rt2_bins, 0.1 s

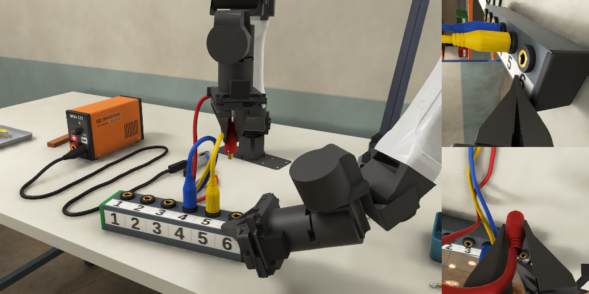R 296 -179 941, 3 2 -100, -73 68 -1, 21. L 427 -77 856, 29 -88 -36, -10 35 -93, 0. Camera 850 261 1179, -72 -60 -34, -64 77 0

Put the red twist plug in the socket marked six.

0 126 145 128 128 128 128 219 128 128 128 128 128 128 255
